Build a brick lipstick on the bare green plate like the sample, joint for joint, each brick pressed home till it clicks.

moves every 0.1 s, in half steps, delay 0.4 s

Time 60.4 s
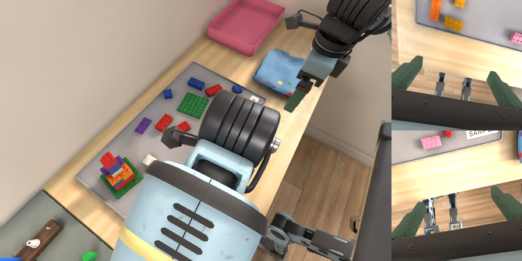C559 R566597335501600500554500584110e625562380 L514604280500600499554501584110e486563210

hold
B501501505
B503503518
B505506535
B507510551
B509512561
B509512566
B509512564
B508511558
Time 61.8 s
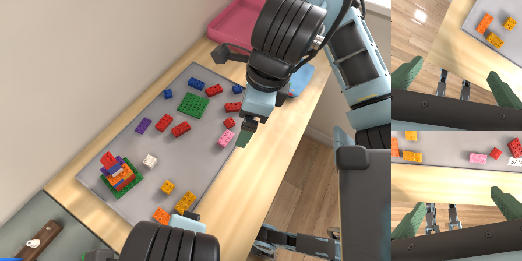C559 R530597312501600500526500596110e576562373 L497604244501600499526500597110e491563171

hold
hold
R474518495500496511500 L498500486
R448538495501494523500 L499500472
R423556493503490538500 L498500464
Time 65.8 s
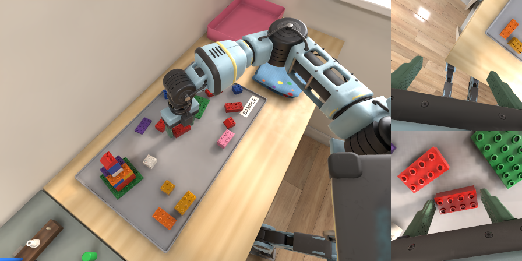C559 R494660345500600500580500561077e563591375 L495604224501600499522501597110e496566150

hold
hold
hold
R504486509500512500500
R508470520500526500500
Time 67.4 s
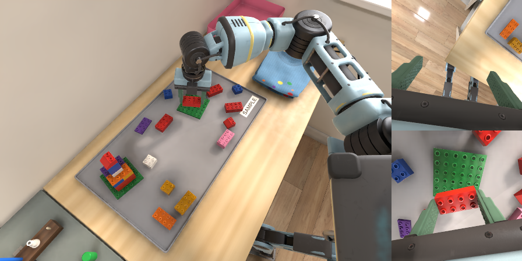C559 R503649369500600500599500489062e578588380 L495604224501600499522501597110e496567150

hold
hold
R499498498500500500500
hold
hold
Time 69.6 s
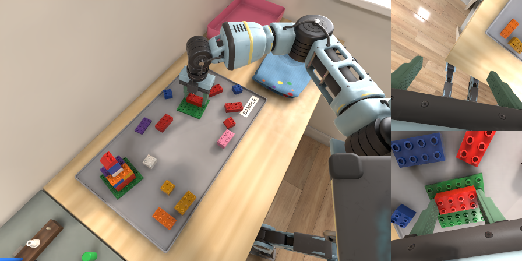C559 R506658376500600501592500460062e582592381 L495604223500600499522501597110e496567150

R500500500
hold
hold
hold
hold
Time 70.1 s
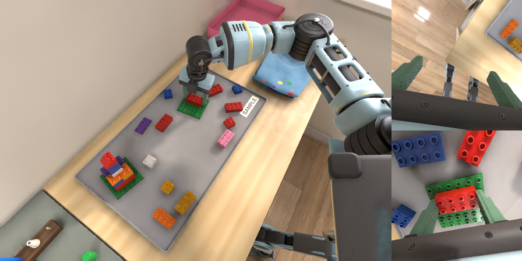C559 R506658376500600500592500460069e582591381 L495604224501600499522501597110e496567149

R502472499500492500500
R510444498500482500503
R538438493500474500500
R572452490500466500500
R596478486500462500500
R604504485499462498500
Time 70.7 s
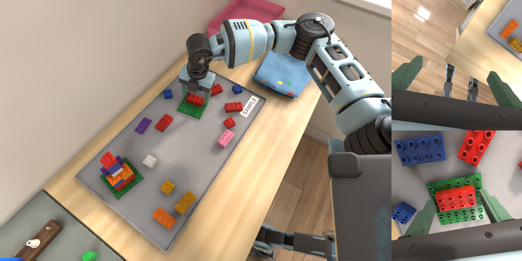C559 R506654376500600500593500464074e582590381 L495604224501600499522501597110e496567149

R602522486499462498500
R592528486499464498500
R573528487500470500500
R551524492500478500500
R524512496
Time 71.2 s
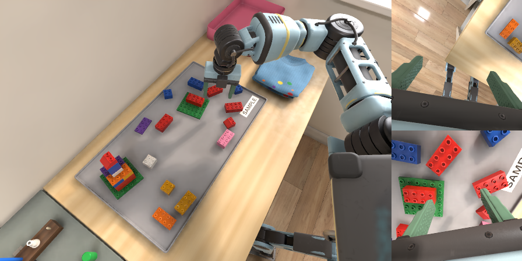C559 R528648373500600500600500496077e602591383 L495604224501600499522501597110e496567150

R506504500499496498500
hold
hold
R501516497500502500500
R500532496
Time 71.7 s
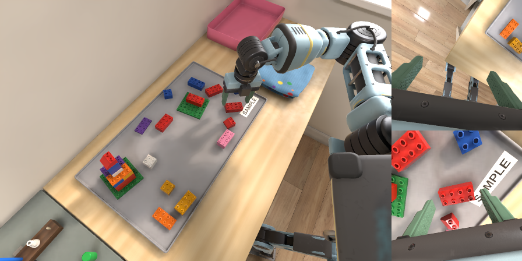C559 R542653371500600500599500517077e619594380 L495604224501600499522501597110e496567149

R501534497
R500526500
R500514500
hold
hold
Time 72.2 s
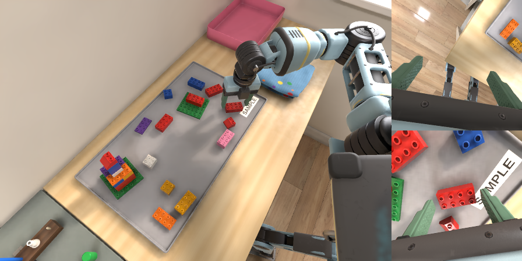C559 R542657370500600500599500516077e619594381 L495604224501600499522501597110e496567150

R500500500502500499475
hold
R500500500500500500500
hold
hold
hold
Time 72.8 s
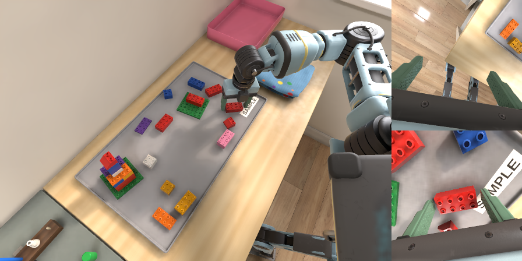C559 R543660370500600500599500516077e618594381 L495604224501600499522501597110e496567150

hold
hold
hold
hold
R495478487500506500500
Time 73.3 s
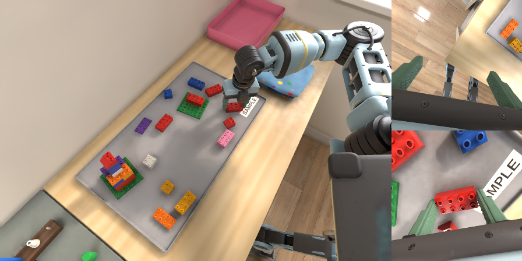C559 R543660370500600500599500516063e618594381 L495604224501600499522501597110e496567150

R487456473500514500500
R462448455500522500500
R437454446500528500500
R415464455500530500500e401478511 Le500500500
R402476471498530501500
R394486494499530503500
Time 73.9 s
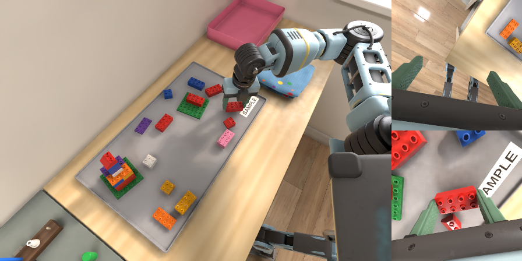C559 R541655368500600501599500511062e617594381 L495604224501600499522501597110e496567150

R398500510498530501500
R409514531500530500500
R425528544501528502500e439496488
R456538540501524502500
R482538529501516502500
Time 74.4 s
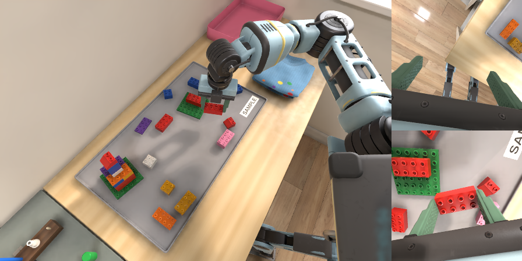C559 R519647359500600500599500484062e592589383 L495604224501600499522501597110e496566150

R498526516501508502500
hold
hold
hold
R502502506
